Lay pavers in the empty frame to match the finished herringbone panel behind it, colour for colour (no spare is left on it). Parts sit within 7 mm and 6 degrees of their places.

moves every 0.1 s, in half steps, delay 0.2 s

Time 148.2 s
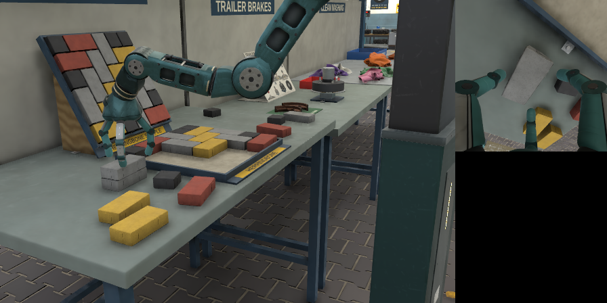C516 R435577521500600500589500454098t500443653i550529653m450529652e515528502

R500542500t500507500i493496500m507496500
R502536500t500510500i490494500m511494500
R500514500t500510500i490494500m511494500
Rt500511500i490494500m510494500
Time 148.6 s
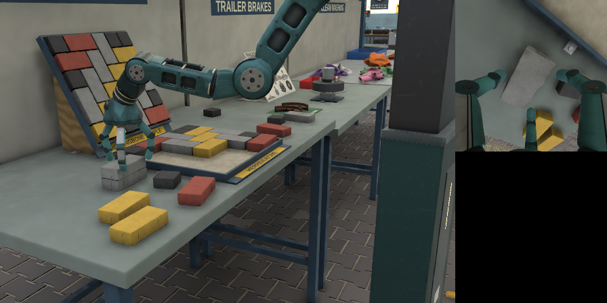C516 R435582521500600500589500454090t500447653i546527653m454527652e515528502

Rt500500499m507496500
Rt500510498i488493497m513493497
Rt500522495i475486492m525485492
Rt500532491i468481486m532481486
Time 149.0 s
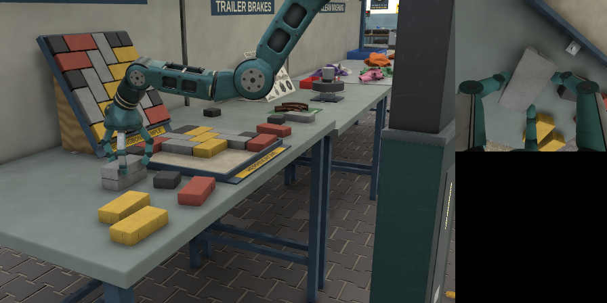C516 R435583521500600500589500454077t500450653i539522653m461523653e516528502

Rt500532491i471483488m528483488
Rt500532492i476485490m525485490
R500498500i479486491m519487492
R500490500i480485491m519486492
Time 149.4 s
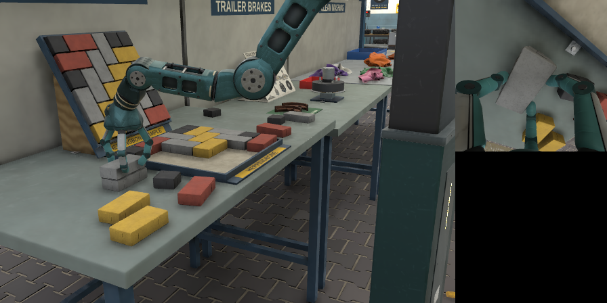C516 R435583521500600500589500454064t500449652i531518651m470517650e516528502

R498484500i480485491m518485492
R498480500i481484491m518485492
R502478502500502500500i481483491m518484492
R515470509500510500500i482482491m517483492
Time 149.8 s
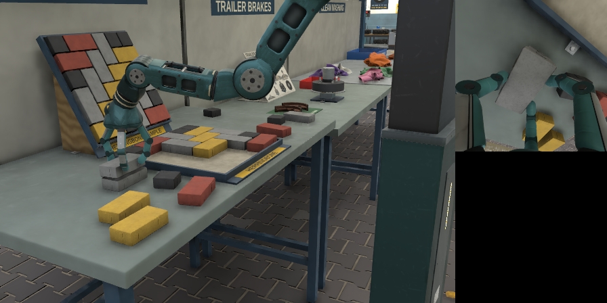C516 R434581521500600500589500454065t500449652i531518651m470517650e515528502

R531466520500520500500i482482491m517483492
R548472529500532502500i483481491m516482492
R556484534500538500500i483481491m516482492
R561492538502540500500i484481491m515481492
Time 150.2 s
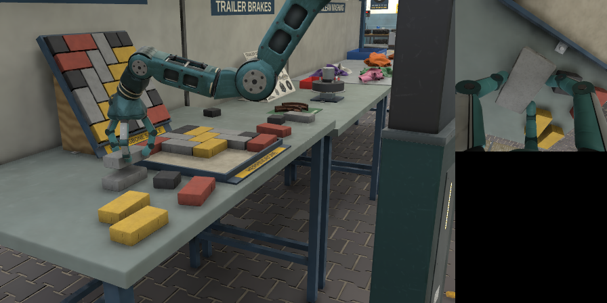C516 R440576524500600499582500443065t500449652i531518651m470517650e519530503

R561494538502540500500i484480491m515481492
R562496536500540500500i485480492m514481493
R560498536500540500500i485480492m514481493
R561498538500540498500i486480492m513481493
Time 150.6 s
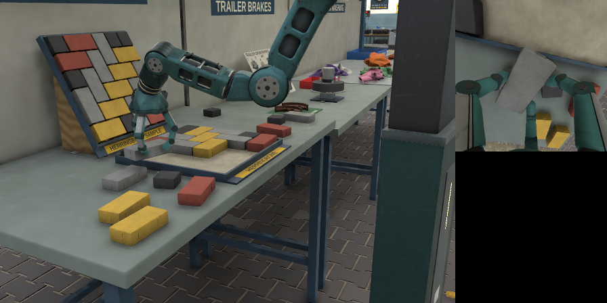C516 R452575532499600500563500422065t500449652i531518651m470517650e526533503

R561496538502542498500i486479492m513480493
R560496536502540500500i486479492m512480493
R560498536502540500500i487479492m512480493
R562498536500540500500i487479492m511480493
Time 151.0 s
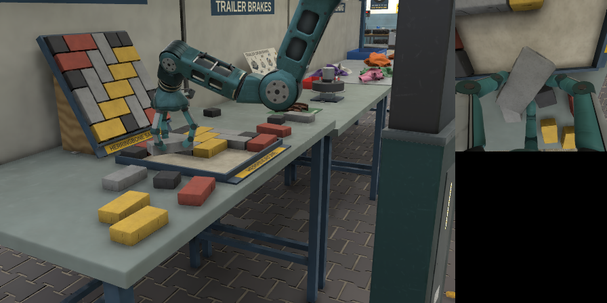C516 R465575540500600500538500407065t500449652i531518651m470518650e532535504

R560496536500540500500i488478492m511479493
R561496538500540498500i488478492m510479493
R561496538500540498500i489478493m510479494
R560498536502540498500i489478493m509479494
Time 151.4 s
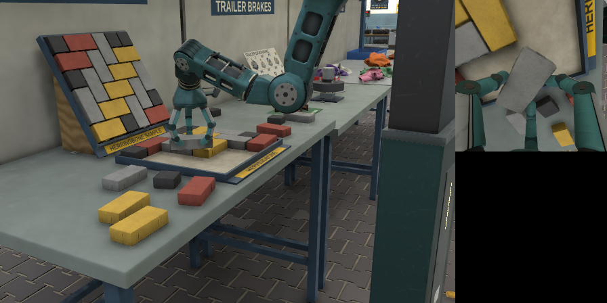C516 R477575547499600499510499400065t500449652i531518651m470518650e537537505

R560496536502540500500i490478493m509479494
R560496536502540500500i490478493m509478494
R560496536500540500500i490478493m509478494
R560500536500540498500i490478493m509478494
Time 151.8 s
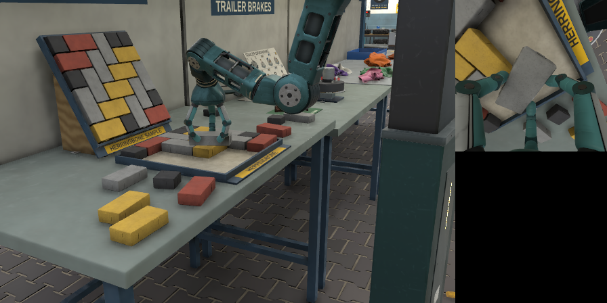C516 R490575555499600500481500402065t500449652i531518651m470518650e541538506

R558506536500540498500i490478493m509478494
R548514529502532498500i490478493m509478494
R535520522502522500500t500533491i490478493m509478494
R519514511500512500500i490478493m509478494
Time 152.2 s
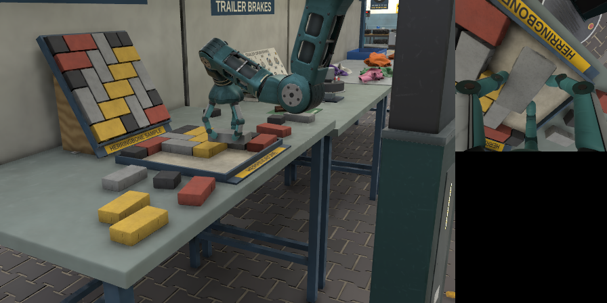C516 R501577562500600500455499411065t500449652i531518651m470518650e543538508

Ri490478493m509478494
Ri490478493m509478494
R500498498502500498500i490478493m509478494
Ri489478493m509478494
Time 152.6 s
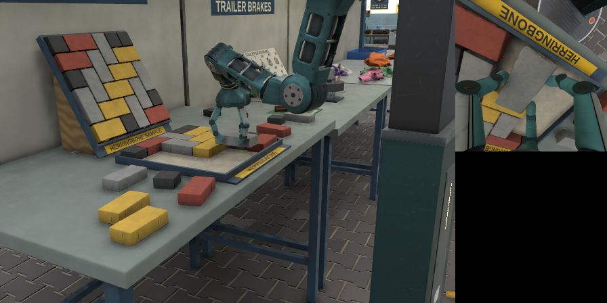C516 R504579564499600499451499413065t500449652i531518651m470518650e544538508

Ri489478493m509478494
R500500500i490478493m509478494
R500516500504498500500i490478493m509478494
R498532500506498498500i490478493m509478494
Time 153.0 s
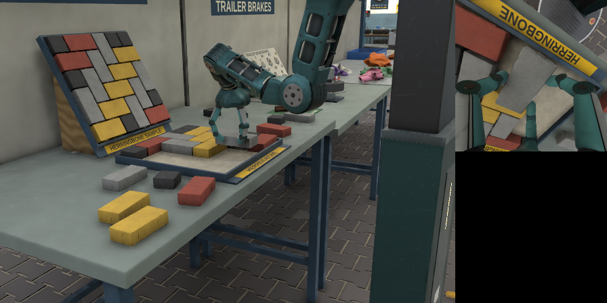C516 R504579564500600500450500413065t500449652i531518651m470518650e544538508

R500538498i490478493m509478494
R498530500i489478493m509478494
R500520500i489478493m509478494
R500512500i489478493m509478494
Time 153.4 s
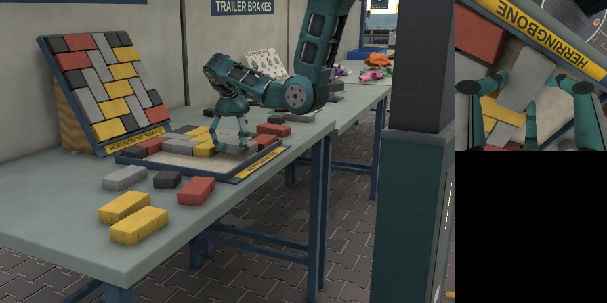C516 R503586564501600502451502413065t500449652i531518651m470518650e545538506

Ri490478493m509478494
R500500498i490478493m509478494
Ri489478493m508478494
Ri489478493m508478494
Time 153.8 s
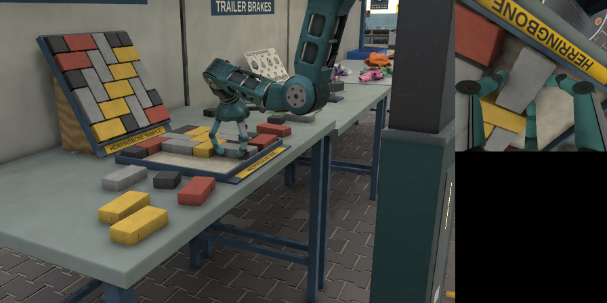C516 R503588564501600502451502413065t500449652i531518651m470518650e545538506

R502500500t500525494i489486495m509487496
Rt500509499i497494499m502495499
R500502500t500499500i501500500m499500500
Rt500499500i501501500m499501500
R500500498502500500500t500499500i502501500m498501500
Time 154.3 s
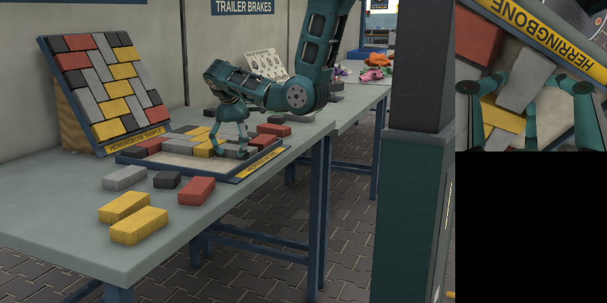C516 R503589564501600502451502413066t500447652i531518651m469518651e545538506

R500498498506500498500t500499500i502501500m498501500
R498494496514500493500t500496500i507504500m493504500
R498492496519500489500t500490500i517510501m484509501
R498492496521500487500i515509501
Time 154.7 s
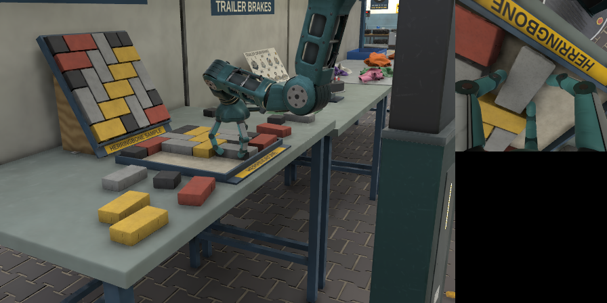C516 R503588564502600505451505413072t500444652i533519651m467519651e546539505

R502492500519500489500t500496500m489507501
R504494506515500491500t500502500
R513498521t500505500
R520500533t500505500
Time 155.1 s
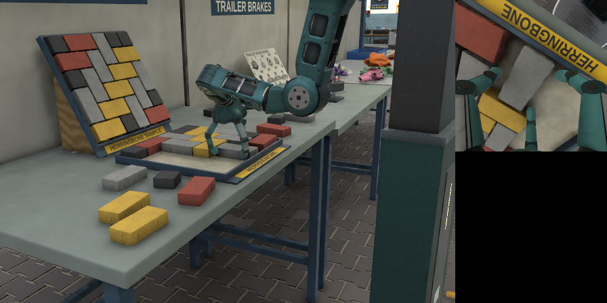C516 R503587564510598519452522415100t500436652i549528652m452528652e545539503

R522500537500500500500t500504500
R520500535t500503500
R514500525i500500501m500500501
R509500515
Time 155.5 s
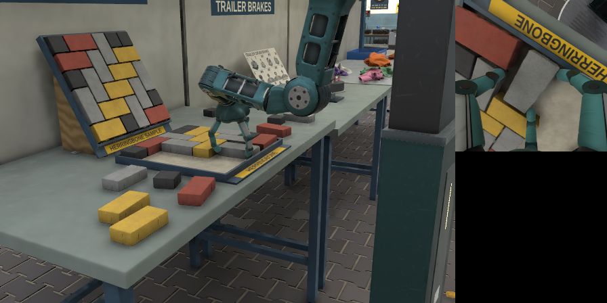C516 R507586570512597521453524415099t500441652i549529652m451529652e546539505

Ri500500501m500500501
hold
hold
R498496498
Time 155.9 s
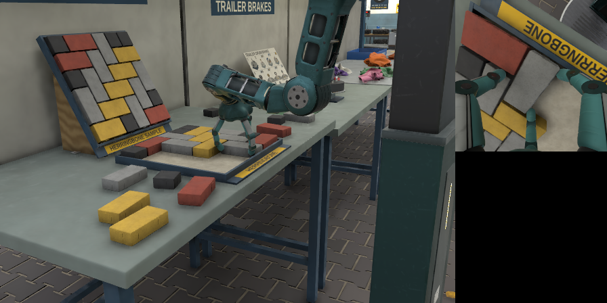C516 R508586572511597521453524415099t500443652i550529653m450529653e546539505

R498490494
R498478494
R497470492
R488466477498494500500
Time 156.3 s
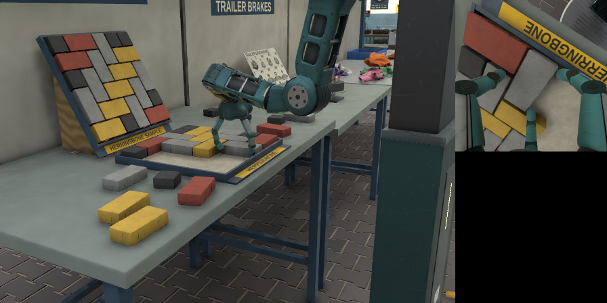C516 R508584572512597521453524415098t500443652i550529653m450529653e546539505

R479468455494486498500m500500499
R469480426492478499500
R462492408490474499500
R459502398488470499500
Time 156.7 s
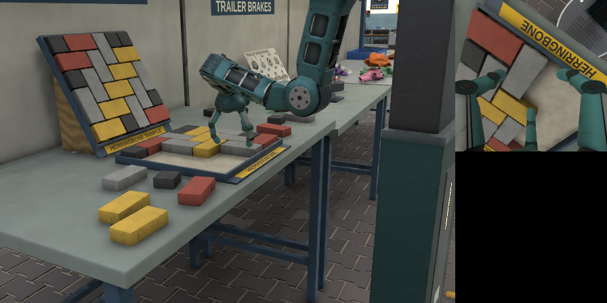C516 R504578563510598519460522411098t500443652i550529653m450529652e547539503

R457504397486470501500
R457504397486470501500
R457504399488470501500
R457506399488470503500
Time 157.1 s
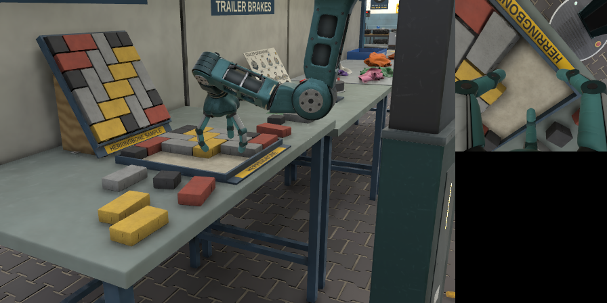C516 R496579542507599513480515403098t500443652i550529653m450529652e549540498

R455506397488470503500
R455504397488470503500
R455504397488468503500
R457508399488468505500
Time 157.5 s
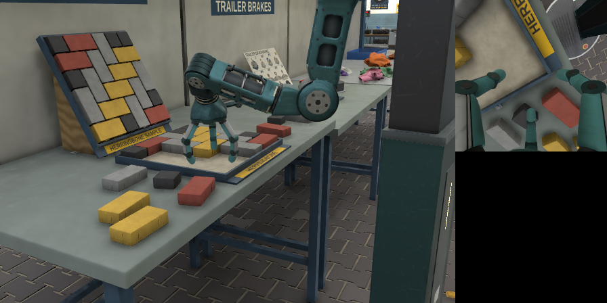C516 R487579521504600508501508400098t500443652i550529653m450529652e549540496

R460512402488470505500
R467520424490478503500
R477526447494486502500
R488520475496494502500
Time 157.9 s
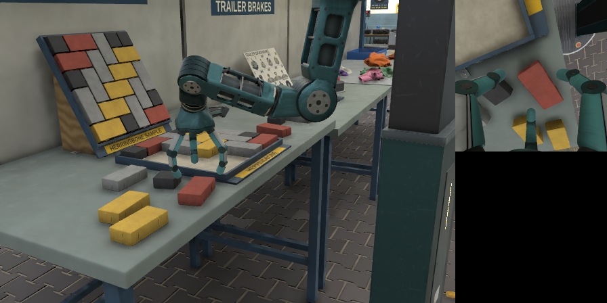C516 R479582501501600501521501402098t500443652i550529653m450529652e546539493

hold
hold
hold
hold
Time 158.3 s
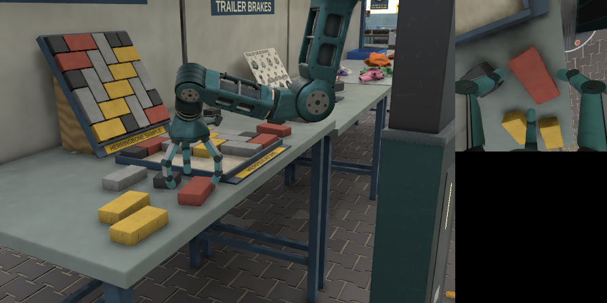C516 R477585498500600500524500403098t500443652i550529653m450529652e545539493

hold
R500522500500498500500t500505500i496498499m505497500
R500540500t500511500i491495499m510494500
R502534502t500511500i490494499m511494500
